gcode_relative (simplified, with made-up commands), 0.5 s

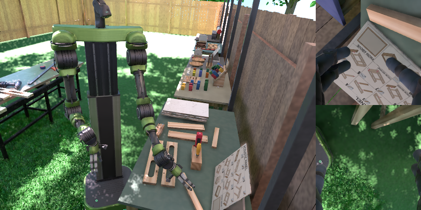R 424 -92 910, 33 9 -94, 92 -27 29, 126, tips 0 -75 146, 12 74 147, -12 74 147. L 710 415 900, 68 56 -47, -71 37 -60, 53, tips 0 36 146, 12 -35 147, -12 -34 147. Base. Camera 1468 -78 1867, -84 29 -46, 30 95 6

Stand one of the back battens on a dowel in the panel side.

T2 G91 G1 X7.9 Y12.6 Z-5.1 A4.9 B6.8 C-17.8 S53.3
